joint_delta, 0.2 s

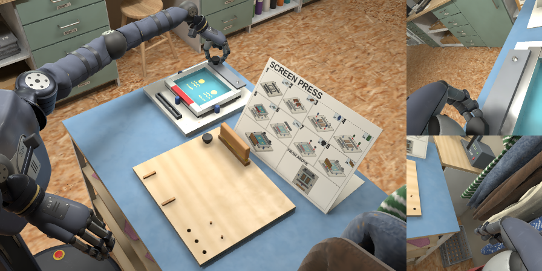R joints 121 59 -67 132 -80 105 -106, 361 -201 1199, 0 0 -100, 100 0 0, 96, tips 15 -12 123, 21 106 124, 4 106 125, -13 107 122, -28 104 102. L joints 69 71 -51 30 93 -64 -41, 505 760 945, 0 0 -100, -99 -14 0, 28, tips 17 -25 125, 24 -68 125, 6 -69 125, -9 -41 57, -21 -41 52. Torso joints 663. Base. Camera 659 -585 1933, -10 68 -72, 99 15 0

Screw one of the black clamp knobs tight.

R500499500500500500500500t500500500 L473524491561482534605487t500501500i500499500m500499500r500500501l500500501 B500500500
